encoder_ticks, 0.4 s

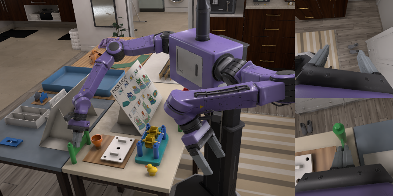R joints 89 32 56 66 112 30 -31, 678 -179 74, 41 37 -83, 67 -74 0, 5. L joints 149 72 33 108 21 149 76, 408 498 334, -23 52 -82, 91 42 1, 80. Torso joints 838. Base. Camera 883 1007 963, -40 -77 -50, -86 50 -7
3056,2411,2690,2799,3319,2389,1694,5,3747,2865,2428,3274,2290,3745,2918,80,838,0,0,2048

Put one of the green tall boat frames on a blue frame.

3208,2448,2623,2931,3295,2416,1784,0,3750,2866,2426,3275,2288,3747,2916,80,837,0,0,2048
